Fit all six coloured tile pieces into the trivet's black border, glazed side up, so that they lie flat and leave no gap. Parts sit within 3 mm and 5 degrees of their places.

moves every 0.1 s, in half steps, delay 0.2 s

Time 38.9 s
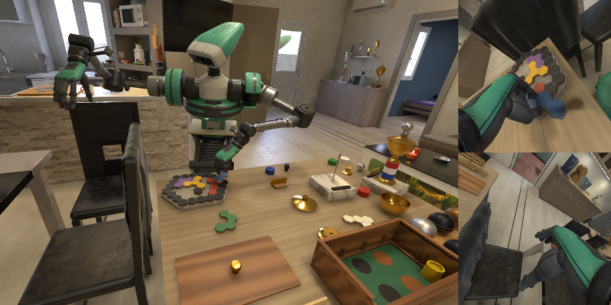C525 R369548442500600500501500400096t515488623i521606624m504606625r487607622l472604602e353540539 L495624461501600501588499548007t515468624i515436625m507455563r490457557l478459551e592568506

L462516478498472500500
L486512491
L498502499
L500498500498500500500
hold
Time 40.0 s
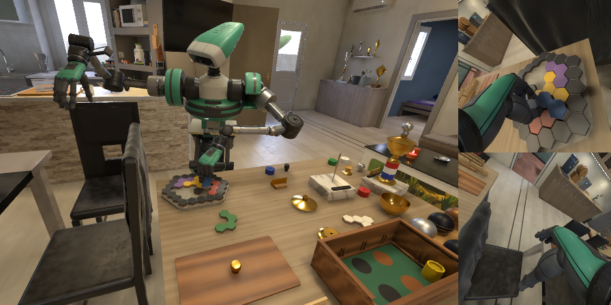C525 R369548442500600500501500400096t515488623i521606624m504606625r487607622l472604602e353540539 L479626452500600500565500576007t515468624i515436625m507455563r490457556l478458551e577577496

L500510502
L500510502
L500510500
L500508500t500493498i501507498
Lt501500500i500501500
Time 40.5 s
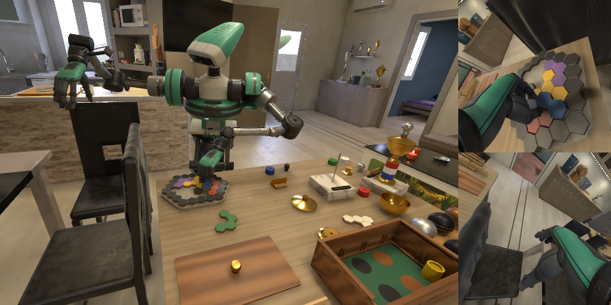C525 R369548442500600500501500400096t515488623i521606624m504606625r487607622l472604602e353540539 L480629453499600499565501576007t515468624i515436625m507455563r490457556l478458551e578578497

Lt500501500i500499500
Lt500501500i500498500
Lt500502500i500498500
Lt500502500i500498500
Lt500504500i500499500m500501504r500501502l500501502
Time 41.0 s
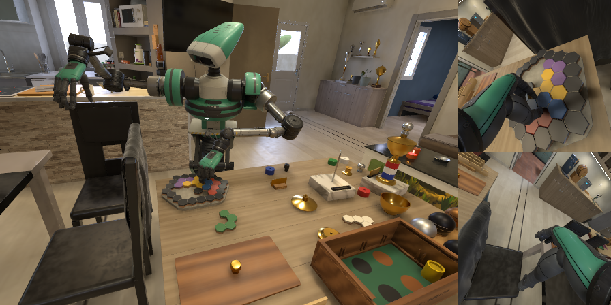C525 R369548442500600500501500400096t515488623i521606624m504606625r487607622l472604602e353540539 L480630453499600499565501576010t515470624i515434625m507455563r490457556l478458551e578579497

Li500499500m500500506r500502506l500501503
Lm499500506r500501504
Lm499500502l501502503
Lm500500502r500500502l501502503
Lm500500502l501501503
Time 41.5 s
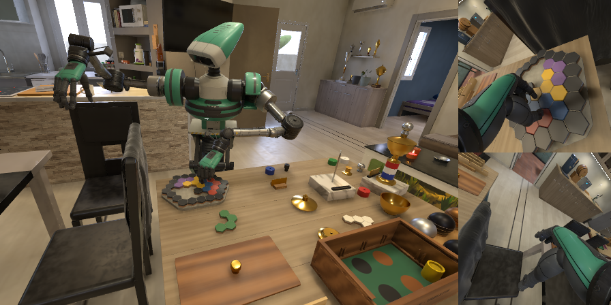C525 R369548442500600500501500400096t515488623i521606624m504606625r487607622l472604602e353540539 L480630453499600499565501576015t515474624i515432625m507456569r490459561l478460554e578579497

Lr500500502
Lm500500502r500500502l500500502
Lm500500502r500500502
L502496500500498500500t500503500i500497500m500500502
L515480494500490500500t500509500i500491500m500500502r500501501l500500501
L535462483500478500500t500509500r500501501e519478504
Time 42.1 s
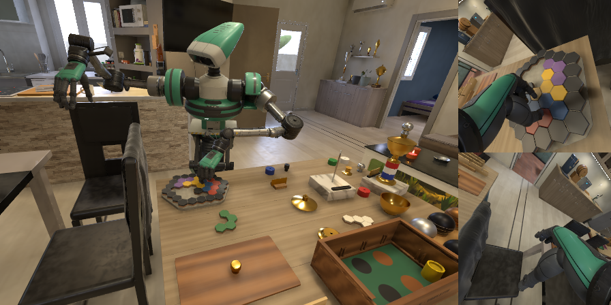C525 R369548442500600500501500400096t515488623i521606624m504606625r487607622l472604602e353540539 L480630453499600499565501576015t515474624i515432625m506456572r490459565l478461559e578579497

L569466469500458500500e532478515
L596482456502440500500e537484524
L615494450502430500500e538490530
L619492447500428500500e531490527
L619492447500426500500e526490521
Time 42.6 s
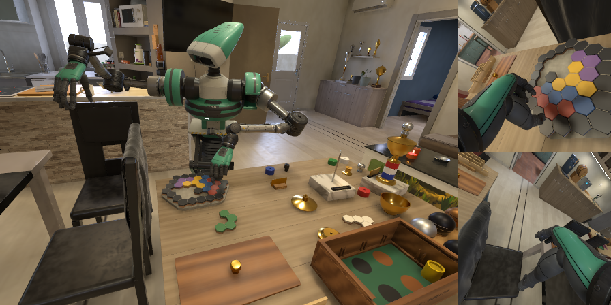C525 R369548442500600500501500400096t515488623i521606624m504606625r487607622l472604602e353540539 L495624446499600500537501593029t515484624i515423625m506456574r490460566l478461559e583575500

L617492447500426500500e518490514
L619494447502426500500
L618492445500426498500
L619494447500426498500
L617494447500426500500
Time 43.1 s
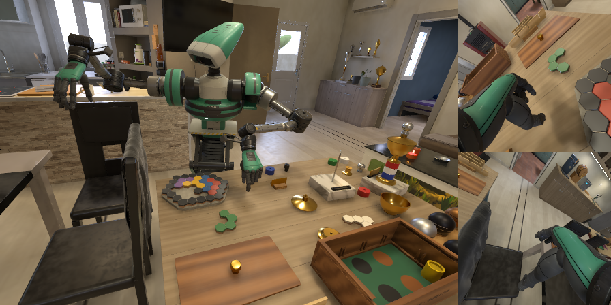C525 R369548442500600500501500400096t515488623i521606624m504606625r487607622l472604602e353540539 L525622432499600500474500596029t515484624i515423625m506456574r490460566l478461559e590573505

L617494447502426500500e490494484
L617494447502428500500e484492477
L611492449501432498500e479494474
L600494453500436498500e475496471
L582494464500448498500
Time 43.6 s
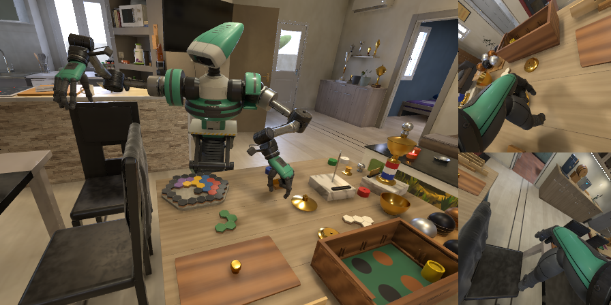C525 R369548442500600500501500400096t515488623i521606624m504606625r487607622l472604602e353540539 L555621419499600500421499561029t515484624i515423625m506456574r490460566l478461559e588572503

L561496473500462500500
L533498484500480500500
hold
L500500500
hold
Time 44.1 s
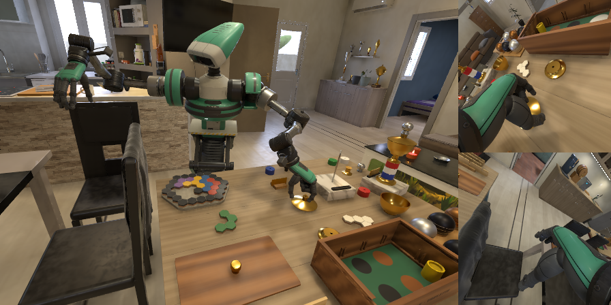C525 R369548442500600500501500400096t515488623i521606624m504606625r487607622l472604602e353540539 L571620411500600500405500531029t515484624i515423625m506456574r490460566l478461559e583571497

hold
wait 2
L500500500500498500500
hold
L500500500500500500500
hold
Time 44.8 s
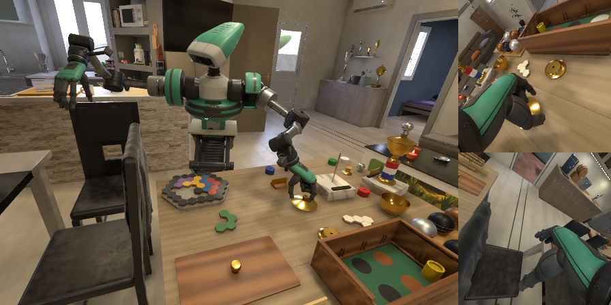C525 R369548442500600500501500400096t515488623i521606624m504606625r487607622l472604602e353540539 L571620411500600500405500531029t515484624i515423625m506456574r490460566l478461559e583571497

hold
B500500496
B499498484
B498497466
B497495449
B496494437
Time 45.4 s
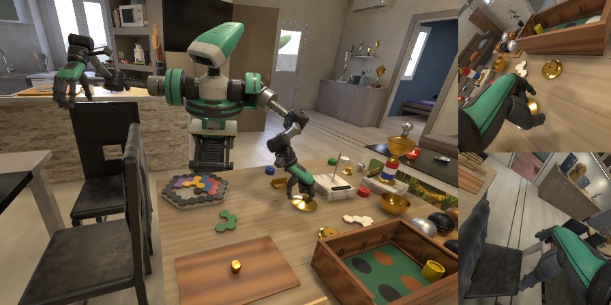C525 R366548445500600500498500400096t515488623i521606624m504606625r487607622l472604602e352540541 L567620409500600500406500534029t515484624i515423625m506456574r490460566l478461559e582571496

B496493430
B496494429
B496494433
B496495443
B498496458
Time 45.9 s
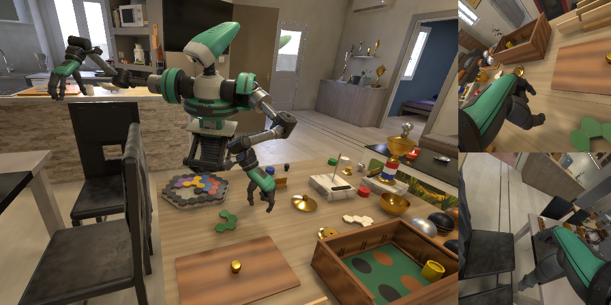C525 R340548477500600500476500403096t515488623i521606624m504606625r487607622l472604602e349540571 L527620396500600500416500554029t515484624i515423625m506456574r490460566l478461559e563571477

B499498476
hold
hold
hold
hold
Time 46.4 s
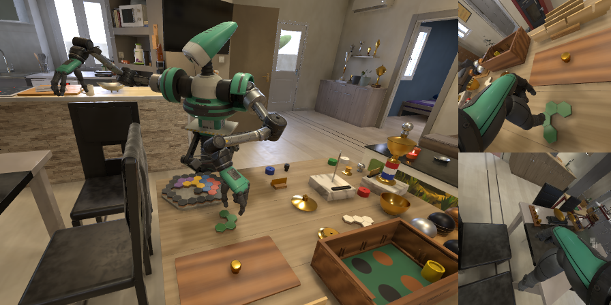C525 R330548493500600500466500406096t515488623i521606624m504606625r487607622l472604602e350540589 L508620393500600500422500562029t515484624i515423625m506456574r490460566l478461559e550571469

hold
L499516502
L499532502
L498538500
L498530500
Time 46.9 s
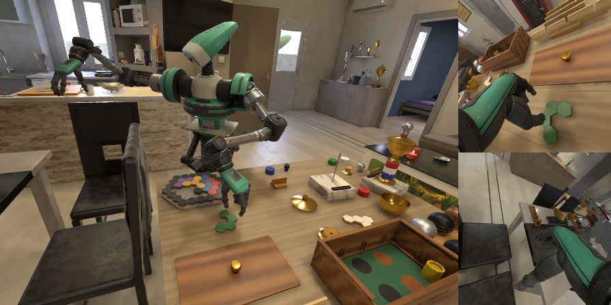C525 R331548493500600500466500406096t515488623i521606624m504606625r487607622l472604602e350540589 L508622393500600500422500562029t515484624i515423625m506456574r490460566l478461559e550571469

L498518500
hold
hold
hold
hold
hold
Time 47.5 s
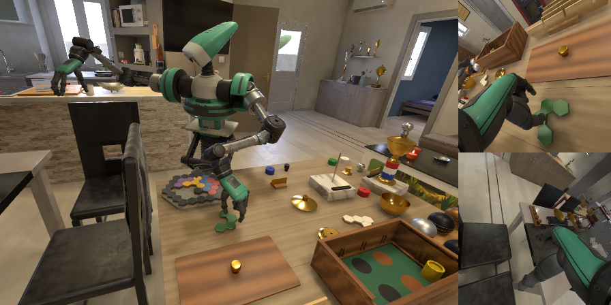C525 R331548492500600500466500406096t515488623i521606624m504606625r487607622l472604602e350540589 L508627393500600500422500562029t515484624i515423625m506456574r490460566l478461559e549574469

L500498500
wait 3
L498514500500502500500
L496528501500504500500
L497536503
L497534503500502500500
L499528502
L500520500
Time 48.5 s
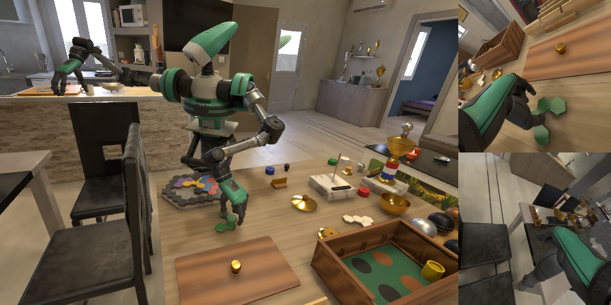C525 R331548492500600500466500406096t515488623i521606624m504606625r487607622l472604602e350540589 L507631393500600500423500564029t515484624i515423625m506456574r490460566l478461559e548575470

L500510500
hold
hold
Lt500497500i500503500
Lt500491500i500508500
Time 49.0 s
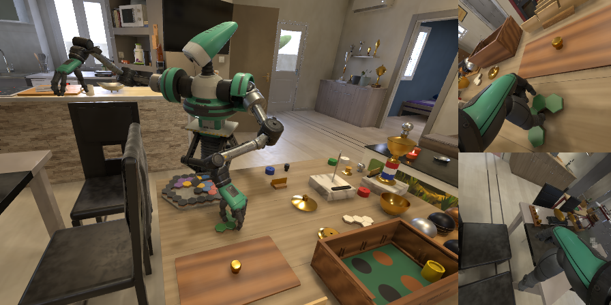C525 R331548492500600500466500406096t515488623i521606624m504606625r487607622l472604602e350540589 L507636393500600500423500564029t515484624i515423625m506456574r490460566l478461559e548577470

Lt500488500i500512500
Lt500497500i500503500
Lt501494498i501507498m500500498r500500498l501499498
Lt501488497i502513497m500500497r500500497
Lt501485496i502514496m500500497r500500497l501499497
Lt501484496i502515496m500500497r500500497
Lm500500497r500500497l501500498
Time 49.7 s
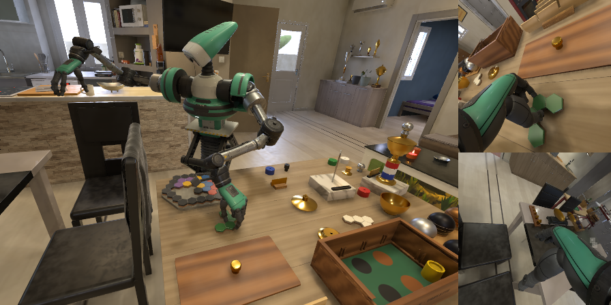C525 R331548492500600500466500406096t515488623i521606624m504606625r487607622l472604602e350540589 L507636393500600500423500564018t515476624i516431625m507456572r490460564l479461558e548577470

Lm500500497r500500497l500500498
Lm500500497r500500497l500500498
hold
L497486503500506500500m500500497r500499497l500499498
L490462511500518500500
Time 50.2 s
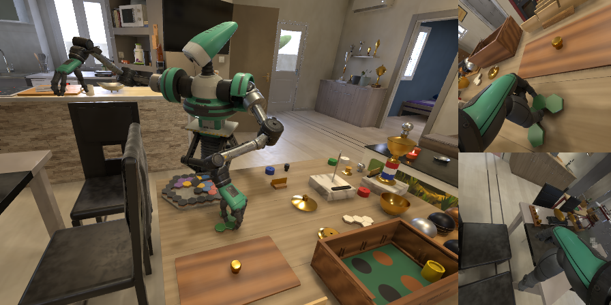C525 R331548492500600500466500406096t515488623i521606624m504606625r487607622l472604602e350540589 L507636393500600500423500564017t515476624i516431625m507456567r490460559l479460554e548577470

L478448522500536500500m500500497l500499498
L465450535500558500500e552474512
L454464546500572500500m500499499r500499499l500499499e558474517
L449474551500578500500
L447484552500578500500
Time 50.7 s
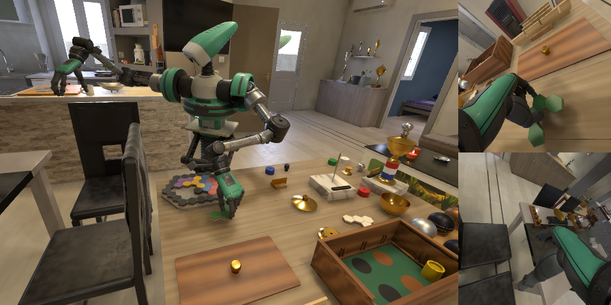C525 R331548492500600500466500406096t515488623i521606624m504606625r487607622l472604602e350540589 L502627398500600500446500584017t515476624i516431625m507456563r490459557l478459551e554574472

L447490552500578500500
L445496552500578500500
L445498554500578500500
L445498554500580502500
L445498554502580501500e516484506
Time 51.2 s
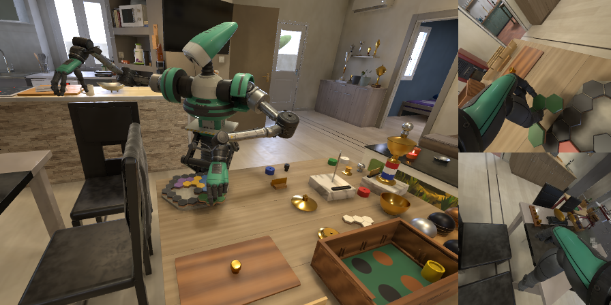C525 R331548492500600500466500406096t515488623i521606624m504606625r487607622l472604602e349540589 L488624412501600499511501599018t515476624i516431625m507455563r490458556l478458551e565570477

L443500553502578500500e506486501
L443500553500578500500e497490495
L445500552500576502500t502484497r499499499
L448500550500572502500
L456504539500562502500
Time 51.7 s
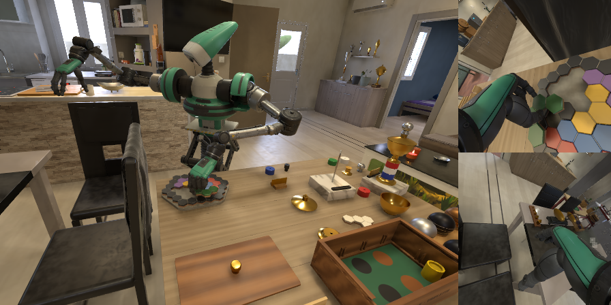C525 R331548492500600500466500406096t515488623i521606624m504606625r487607622l472604602e350540589 L474624426501600499572500569018t515476624i516431625m507455563r490458556l478458551e568567478

L468514528500546500500
L481516517500528500500
hold
L499502502
hold
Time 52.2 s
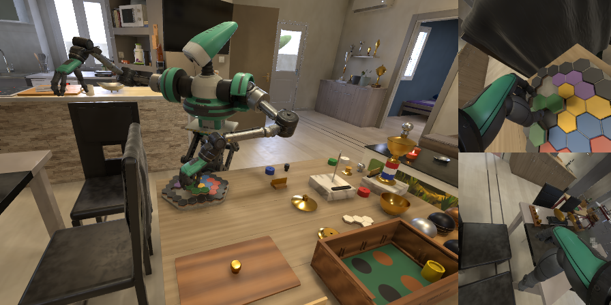C525 R331548492500600500466500406096t515488623i521606624m504606625r487607622l472604602e350540589 L465627434500600499594500534018t515476624i516431625m507455563r490457556l478458551e565569476

hold
L498500499501500498500
L496504499502502491500
L496508499502502489500
L496508499
L500506498
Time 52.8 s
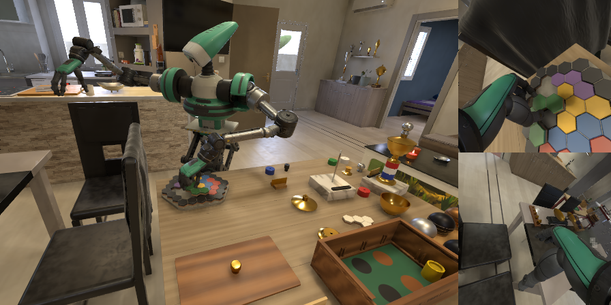C525 R331548492500600500466500406096t515488623i521606624m504606625r487607622l472604602e350540589 L465628434502600500594498534018t515476624i516431625m507455563r490457556l478458551e563569475

L500506500
L500506502t502490498i501509498
Lt500498500i500502500
Lt500501500i500499500
Lt500501500i500499500
